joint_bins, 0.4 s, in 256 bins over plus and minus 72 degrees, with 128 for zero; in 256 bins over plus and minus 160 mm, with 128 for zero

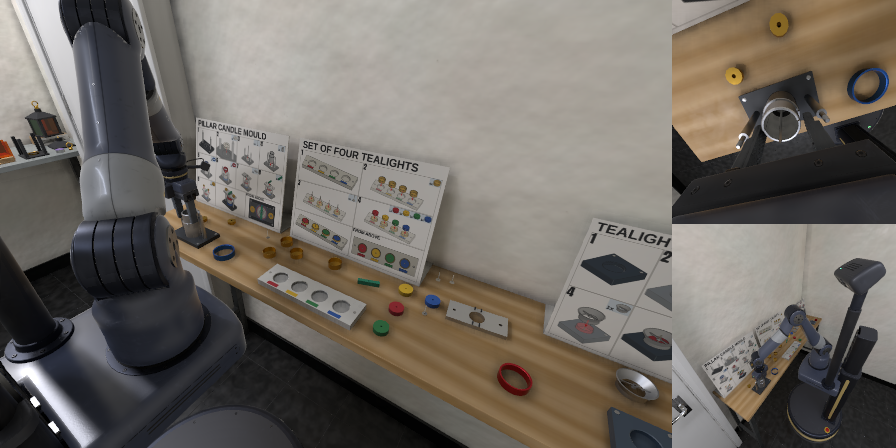R joints -51 43 88 -1 49 -127, 354 354 78, 1 -2 -100, -3 -100 2, 55. Torso joints 506. Base. Camera -91 -452 535, 73 46 -51, 54 -84 1

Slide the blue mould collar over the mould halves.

128 124 128 127 131 129 127 128 128 128 128
